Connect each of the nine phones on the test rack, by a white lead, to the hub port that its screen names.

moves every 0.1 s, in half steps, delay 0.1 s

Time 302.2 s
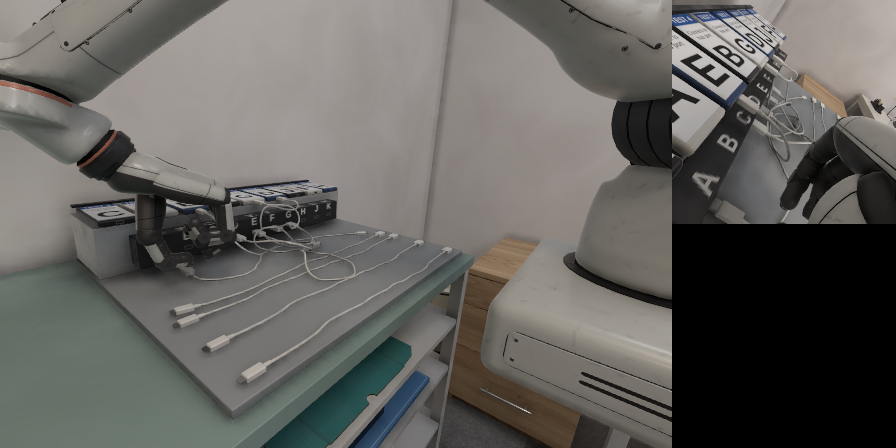C516 R449551372512599510570485570005t524548655i526586657m509562606r486557594l470555584e514446335

hold
R501500501
R496508504500498500500
R488518508500496500500
R483528514500494500500
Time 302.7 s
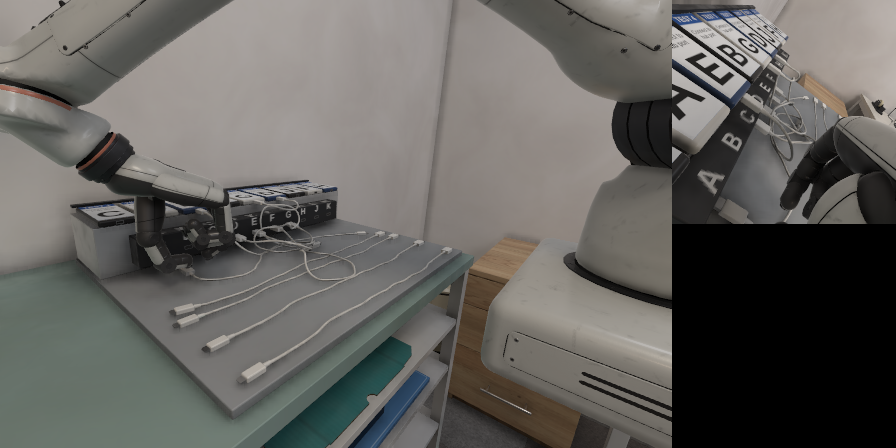C516 R448553372512599510569484571004t524549655i526586657m509562606r486557594l470555584e513447335

R483534514501492501500
R490532510
R497524503
R500514500i500499500
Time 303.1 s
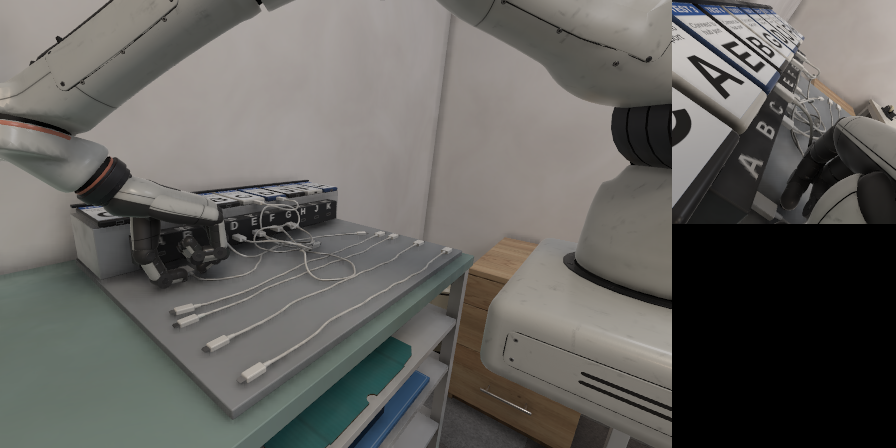C516 R444560374512599511566484573003t523550653i526586657m509562606r486557594l470555584e510454336

R504516502
hold
Rt502496503
Rt502499502i500497499m500500498r500500498l501500499
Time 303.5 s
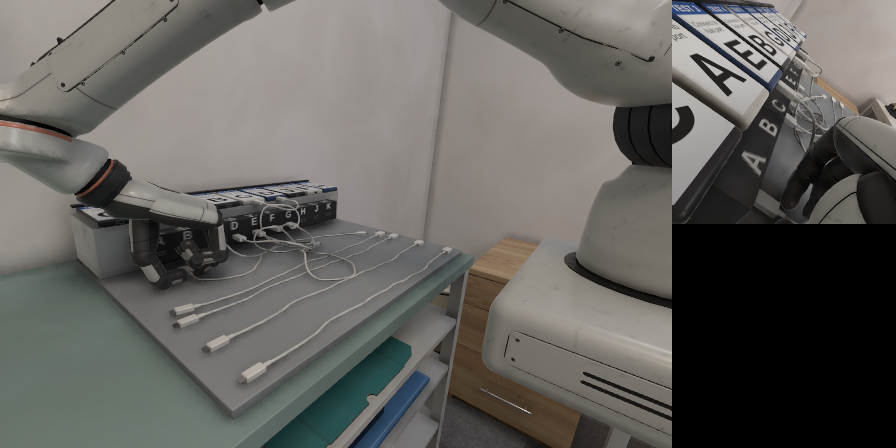C516 R444560374510599511566485573001t523551652i526585657m509562606r486557594l470555584e510453336

Rt502501501i501495498m500499495r500500496l501500496
Rr500500496
R506514503497500500500i500497499m500500495r500500496l501501496
R510514505496500501500t501497504i499503502m500500503r500500503l500500503
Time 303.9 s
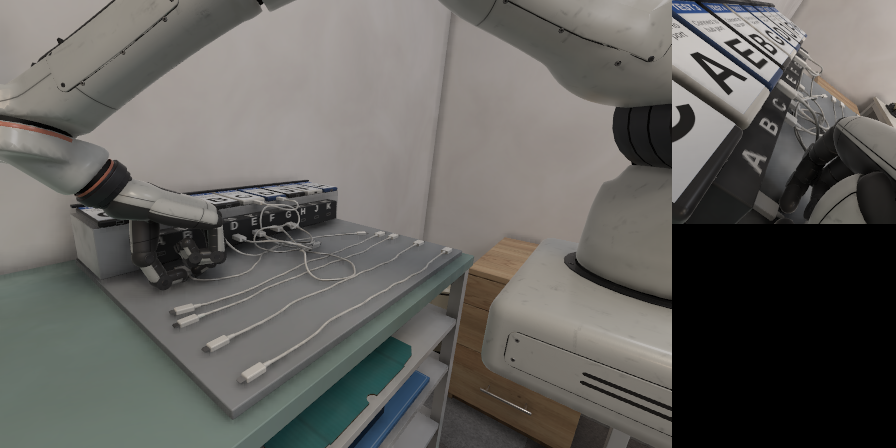C516 R443561374509599510566486574000t523553651i526581655m509561600r486557590l470556580e510453336

R511512506494500503500t501495505i498504502m500500503r500500503l500500503
R511514506494500503500t502495505i499505502
R510514505t502495505i499506502m500501503r500501502l500500502
Rt502495506i499506503
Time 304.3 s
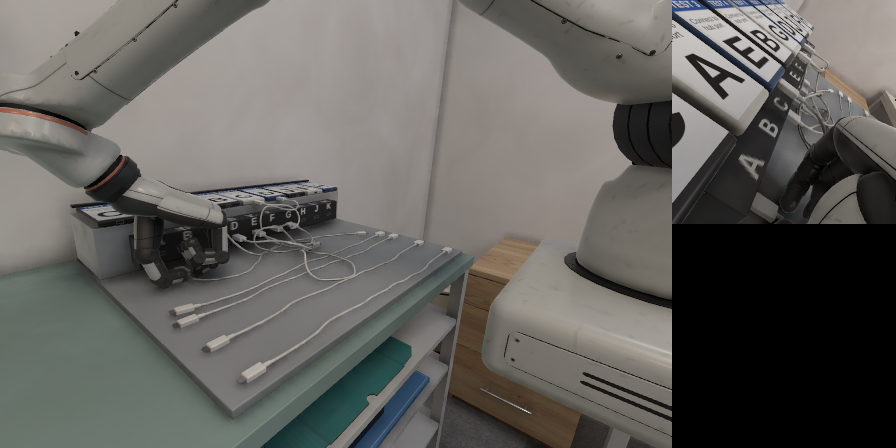C516 R444560374506600506566491574000t524551652i526583655m509561604r486557593l470556584e512450337

Rt502495506
Rt502494506i499504503
Rt501499504i499500502
Rt501502502i500496501
Rt501503501i501495500
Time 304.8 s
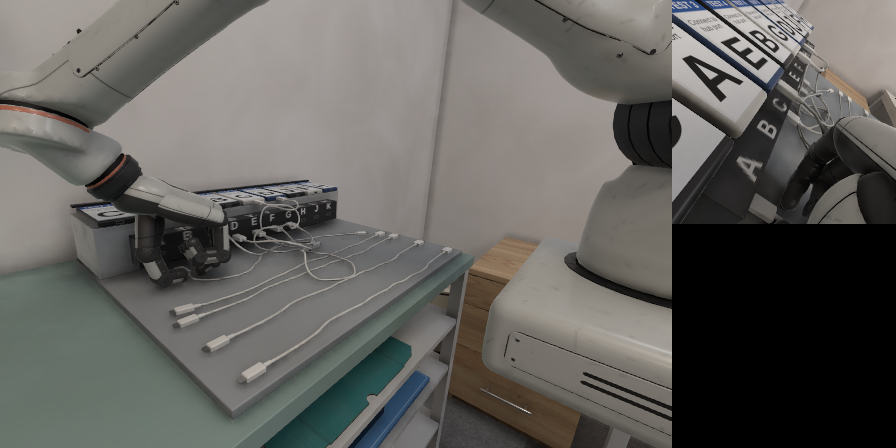C516 R444560374506600506566491574001t523551654i525585657m509562605r486557594l470556585e512449337

Ri501494500
hold
Ri500495500
Rt501498501
Ri501495500
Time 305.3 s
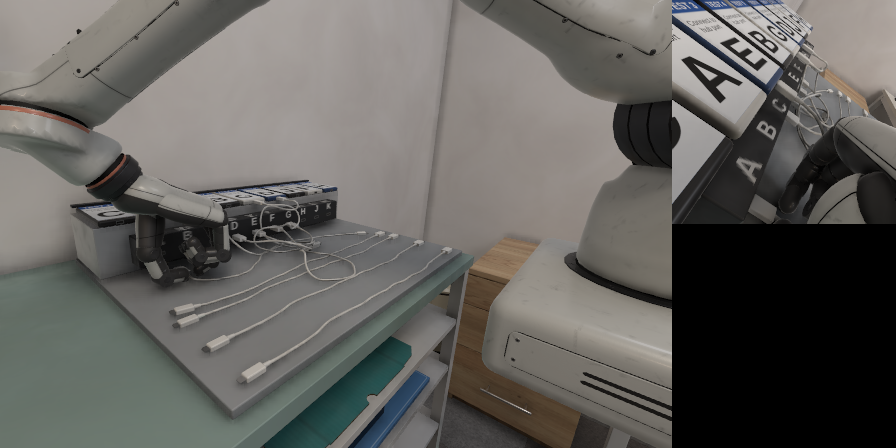C516 R444560375506600507566491574000t524552654i526581657m509562605r486557594l470556585e512449337

hold
Ri501495500
hold
hold
Ri500496500
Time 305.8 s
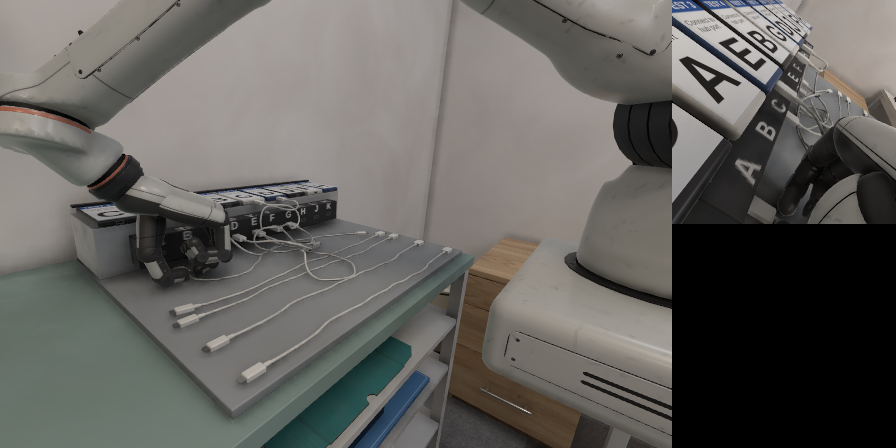C516 R444560375506600507567491574000t524550653i527578656m509562605r486557594l470556585e512449337

hold
Ri500496501
hold
Rt502506499i501495498m500500498r499500498l500500498
Rt502513495i502488493m500499495r499500496l501500496
Rt503519492i503483490
Ri503487493m500500495r500500496l501501496
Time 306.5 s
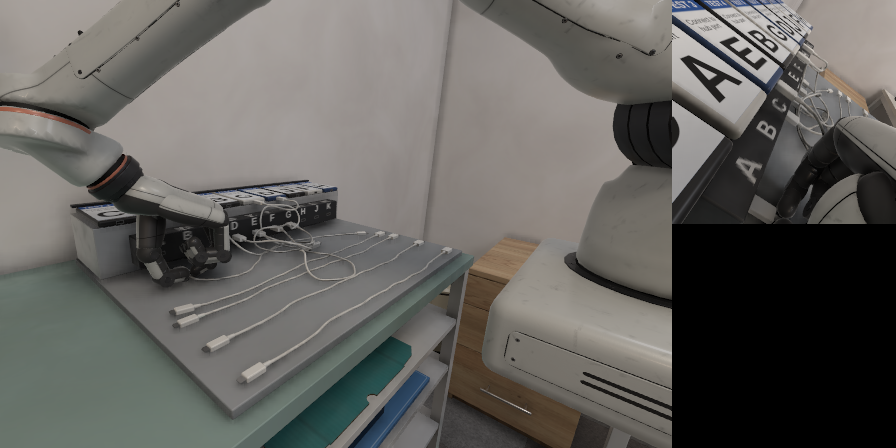C516 R444561374506600507566491574000t524554651i527573654m509561602r486557591l470556582e512450337

Rt502512496i502490495m500500495r500500496l501501496
Rt501509498i501492497r500501496
Rt501506499i501495498m500500496r500501496l500501497
Rt501503500i500498499m500501497
